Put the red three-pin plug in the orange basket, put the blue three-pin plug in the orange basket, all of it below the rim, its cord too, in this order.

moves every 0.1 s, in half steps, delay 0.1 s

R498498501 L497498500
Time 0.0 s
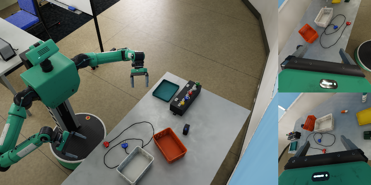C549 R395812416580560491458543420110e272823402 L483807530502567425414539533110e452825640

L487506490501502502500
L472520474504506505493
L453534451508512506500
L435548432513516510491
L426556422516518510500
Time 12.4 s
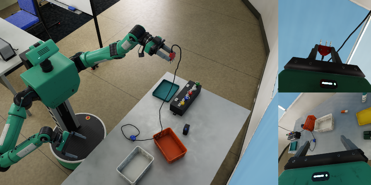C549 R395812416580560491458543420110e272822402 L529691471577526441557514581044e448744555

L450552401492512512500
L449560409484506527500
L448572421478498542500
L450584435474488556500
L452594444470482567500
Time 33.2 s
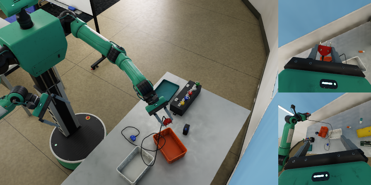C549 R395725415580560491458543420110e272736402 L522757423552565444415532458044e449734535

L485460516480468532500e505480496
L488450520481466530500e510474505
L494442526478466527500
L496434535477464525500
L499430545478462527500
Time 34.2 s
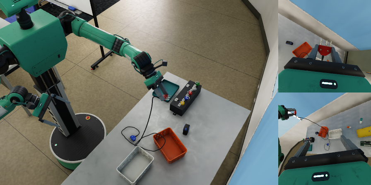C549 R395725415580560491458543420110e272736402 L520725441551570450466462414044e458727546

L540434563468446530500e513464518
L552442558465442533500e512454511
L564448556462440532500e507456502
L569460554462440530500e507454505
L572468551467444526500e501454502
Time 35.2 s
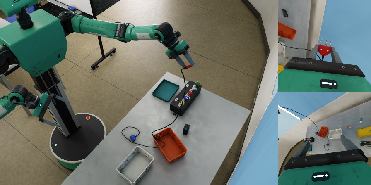C549 R395725416580560491458543420110e272736402 L553704471560570461560429464044e463707554

L548520538502496493500
L539516530502498490500
L529512525501500492500
L518508519500500494500
L509504513
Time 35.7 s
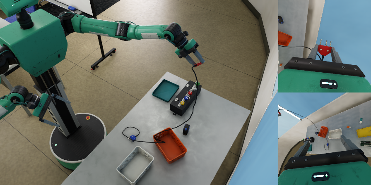C549 R395725416580560491458543420110e272736402 L566709480565567463558426467044e464706556

L501500507500500497500
hold
hold
hold
hold
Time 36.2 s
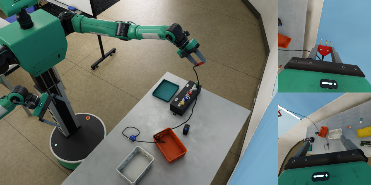C549 R395725416580560491458543420110e272736402 L568710481566566463556424467044e464707557

L494498502
hold
hold
hold
hold
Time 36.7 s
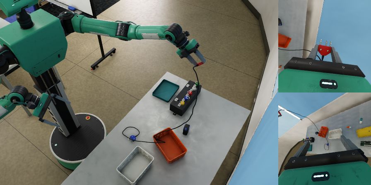C549 R395725416580560491458543420110e272736402 L568710481566566463556424467044e464707557

hold
hold
R497504503e506510500 L495504504e497500490
R497516503e506520500 L495516504e497510490
R500528503e507532499 L497528503e495522488
R500536503e504540499 L497536503e495532488
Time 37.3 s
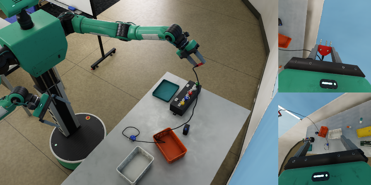C549 R395727416580560491458543420110e272738402 L568711481566566463556424467044e464709557

R498546501e501544502 L497546503e496540493
R498546501e501544502 L495546504e498540494
R497540503e503542500 L495538504e498534491
R497536503e504542499 L495534504e495532488
R497536503e507542499 L495536504e495532488
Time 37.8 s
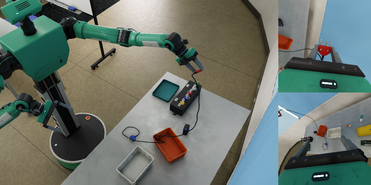C549 R395740416580560491458543420110e271749402 L568724481566566464557425467044e464721558

R498538504e507544499 L497540503e495534488
R500538503e507544499 L498540504e495534488
R498538501e506544500 L497538503e497536490
R498538501e503542500 L495536504e497534490
R498534504e504540499 L495534504e497530490
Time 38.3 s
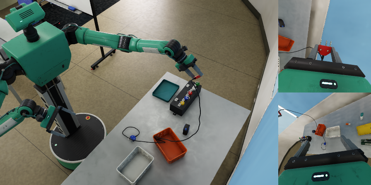C549 R395751415580560491458543420110e271761402 L568735481566566463556424467044e464732557

R497536503e506540500 L495536504e497532490
R497536503e504540499 L497534503e497530490
R498536501e504542499 L497536503e497532490
R500536503e507542499 L498536504e497534490
R500534503e507540499 L497536503e497532490
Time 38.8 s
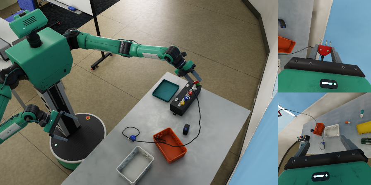C549 R395762416580560491458543420110e271771402 L568746481566565463556424467044e464743557

R497528503e509538498 L497528503e495526488
R497516503e509528498 L495514504e494516487
hold
hold
hold
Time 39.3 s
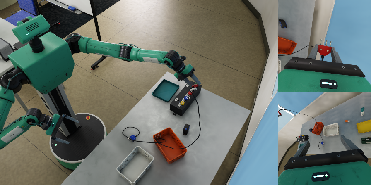C549 R395768416580560491458543420110e272779402 L568752481566566463556424467044e464750557

hold
hold
hold
hold
hold
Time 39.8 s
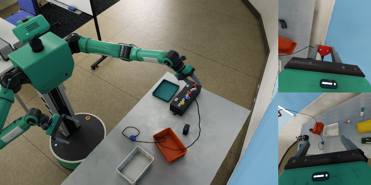C549 R395768416580560491458543420110e272779402 L568752481566566463556424467044e464750557

hold
hold
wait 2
R498504501 L497504503
R498514501e506518500 L497514503e497508490
R498524501e507532499 L498524504e497522490
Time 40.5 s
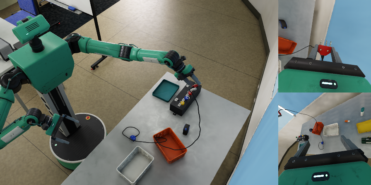C549 R395768416580560491458543420110e272779402 L568752481566566463556424467044e464750557

R500534503e507540499 L497534503e497532490
R500544503e501542502 L497544503e498538494
R497544503e498542501 L497544503e499538496
R497542503e501542502 L495540504e498538494
R497536503e504540499 L495534504e497534490
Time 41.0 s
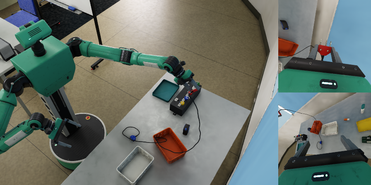C549 R395779416580560491458543420110e271789402 L568763481566566464556424467044e464760557

R498538501e504542499 L497538503e497534490
R498540501e506544500 L497540503e497536490
R500536503e506542500 L497536503e497534490
R500532503e506538500 L497532503e498530491
R497530503e504534499 L497528503e498526491
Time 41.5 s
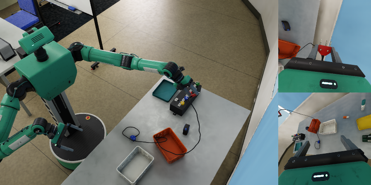C549 R395790416580560491458543420110e271800402 L568774481566566463556425467044e464771557

R497532503e504538499 L497532505e498530491
R498536501e504540499 L497536503e497534490
R500540503e504542499 L497540503e498536491
R498540501e506544500 L497540503e498536491
R498538501e506544500 L497538503e498536491
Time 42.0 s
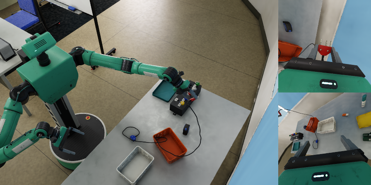C549 R395801416580560491458543420110e271810402 L568785481566566463556424467044e464782557

R498536501e504542499 L497536503e497534490
R497534503e507542499 L497534503e497534490
R498528501e509540498 L497528503e495528488
R500518503e509528498 L497516503e495518488
L497506503
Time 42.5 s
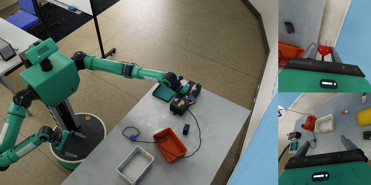C549 R395811416580560491458543420110e272821402 L568795481566565463556424467044e464792557

hold
hold
hold
hold
L497498503
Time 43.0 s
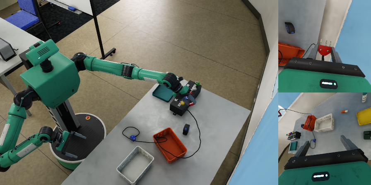C549 R395812416580560491458543420110e272822402 L568796481566565463556424467044e464793556

Le499490498
Le501484502
L497498505499504498500
L495498507494520492500e511520535
L495496512489538483500e519542563
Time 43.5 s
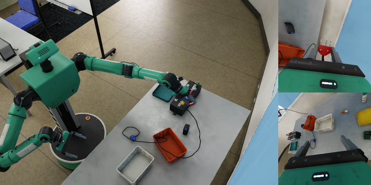C549 R395812416580560491458543420110e272822402 L568796481566565463556424466044e465792559

L495492525486546475500
L492488533488550468500
L489486543490550461500
L486482551488548452500
L481480561485542442500
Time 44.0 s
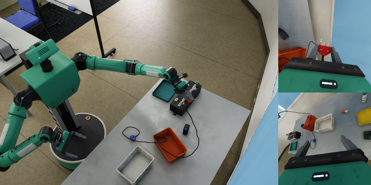C549 R395812416580560491458543420110e272822402 L566794488558545432518411458044e469806580

L473482565481536435500
L462486564474524433500
L450490561469512432500
L437496559466498435500
L427502557462486443500
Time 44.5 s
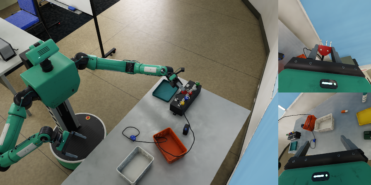C549 R395812416580560491458543420110e272822402 L557790504549497413454414477044e463830604

L418508551464472457500
L417506544467464470500e428602517
L430496528474472485500e474516562
L452500515486480499500e510452583
L464504510492482506500
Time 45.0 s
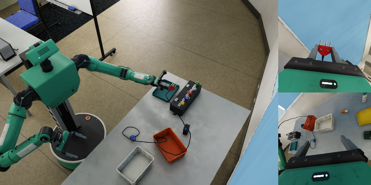C549 R395812416580560491458543420110e272822402 L537792515559456432430430485044e448853616

L465508506494484508500
L462504501494486508500
L444502495498484520500e515454524
L426504490506482535500
L418510481516486544500
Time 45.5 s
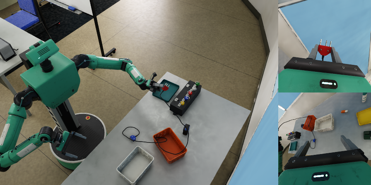C549 R395812416580560491458543420110e272823402 L526793516573459446441422479044e451840629

L417516468526494549500
L418520462533504551500
L415526459540512553500
L416532456543516553500
L416538453544518555500
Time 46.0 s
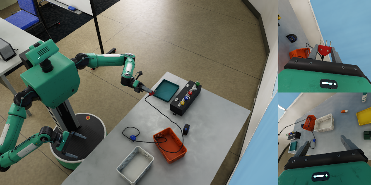C549 R395812416580560491458543420110e272823402 L504799507583510445480413455044e459826625

L420540452545518553500
L427536457547518552500
L439530465549516545500e524460408
L451522473545514538500e518458416
L466512484526508525500
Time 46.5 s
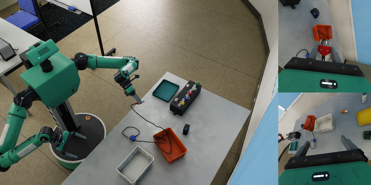C549 R395812416580560491458543420110e272822402 L484809495555568452508438422044e467816602

L479506491506500510500
hold
L497500503
hold
hold
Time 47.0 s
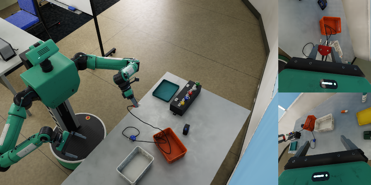C549 R395812416580560491458543420110e272822402 L478811493545579459512449415044e468814594

hold
hold
L501498502
hold
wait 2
L505500496498494504500
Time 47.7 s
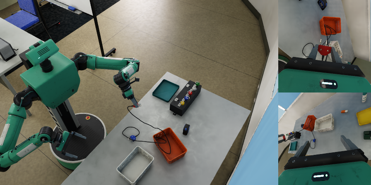C549 R395812416580560491458543420110e272822402 L479811492545579459512449415044e468814594

L511502485494488508500
L522508471486478514500
L532514457481464521500
L546518443475450529500
L554522428469438534500
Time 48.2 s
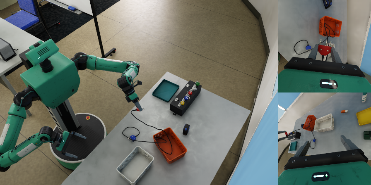C549 R395812416580560491458543420110e272822402 L485814484543581460538443427044e468816588

L561524417466430540500
L563524410465424543500
L556526408465420543500
L547524407464418541500
L537520408464420541500
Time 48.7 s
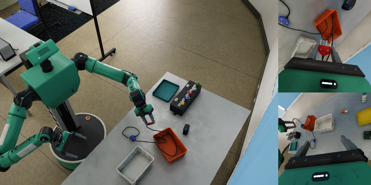C549 R395812416580560491458543420110e272822402 L502822460537585462590457493044e462821563

L530518409466422540500
L524514411467422536500
L521510414467424536500
L519502418463430531500
L519494424458434525500
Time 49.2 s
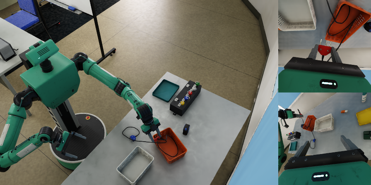C549 R395812415580560491458543420110e272822402 L510827435533586461576500565044e450815535

L523486431452440517500
L528480437444448511500
L530478446441454508500
L529478454440458506500
L526484465442460512500
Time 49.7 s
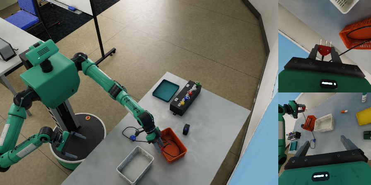C549 R395812416580560491458543420110e272822402 L517824416546569443532546582044e442810523

L520494480447460521500
L516510497452458533500
L513522510456458540500
L515536521461456546500e498516501
L518544527463452552500e498508501
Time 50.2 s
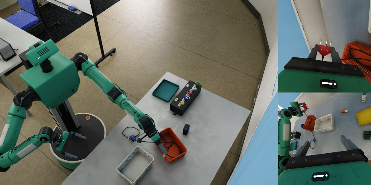C549 R395812416580560491458543420110e272822402 L522828413554555436483581556044e439817522

L521550537466450555500
L519550544468446558500
L518546555475444558500
L516542562481444558500
L514534569487446556500
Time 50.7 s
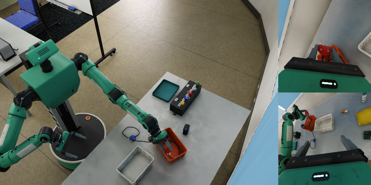C549 R395812416580560491458543420110e272822402 L528842425552567446424565508044e439821524

L510528570492450552500
L507528570496452545500
L504528567498454538500
L503528563500458534500
L502530558500460531500
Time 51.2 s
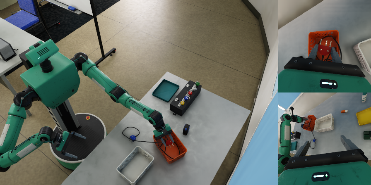C549 R395812416580560491458543420110e272822402 L531850442540584464411527464044e442820526

L498532554501462528500
L496538551502466524500
L494546542503474519500
L490552535503480516500
L487552524503488510500
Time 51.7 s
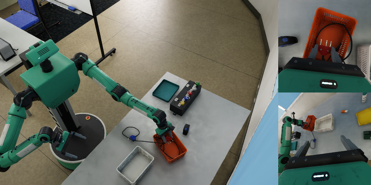C549 R395812416580560491458543420110e272822402 L530862455529593476422508438044e444821529

L486546517502494506500
L488536513501496504500
L489528512501498504500
L492518509
L494512508
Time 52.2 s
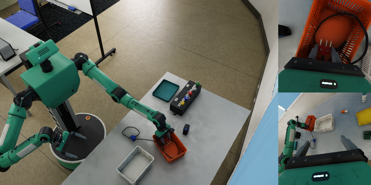C549 R395812416580560491458543420110e272822402 L528873458524595479425504434044e443826530

L497506505
hold
L497496503
hold
hold
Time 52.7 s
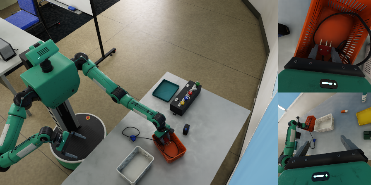C549 R395812416580560491458543420110e272822402 L527874458524595479425504434044e443828531

L498498504500500500514
hold
hold
L494482508
L488458513
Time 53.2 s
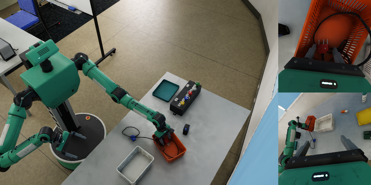C549 R395812416580560491458543420110e272822402 L527874459524595479425505434058e443828531

L479430518500502500500
L468404524500506500504
L454400526499526498500
L437412525495558497504
L427432520495580497500
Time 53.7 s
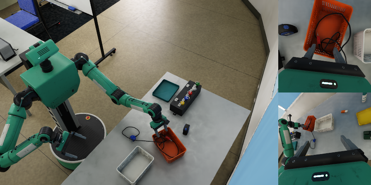C549 R395812416580560491458543420110e272822402 L518852463522594474416505445066e441835533

L423452518495588497503e506522526
L418472515494592500500e506520526
L411490515494594502500e501520520
L404512516495592504500e499526524
L398536516498586507500e505528540
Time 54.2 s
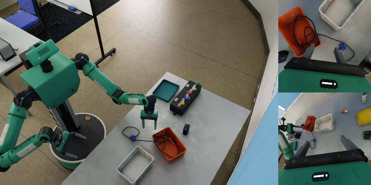C549 R395812416580560491458543420110e272823402 L495843467495592461404506526069e441844540

L398552516501576507500e514526554
L405560515502568506500e517522554
L422554514502554506500e511516538
L444538511502538506500e505508522
L467522507501522504500e503502510
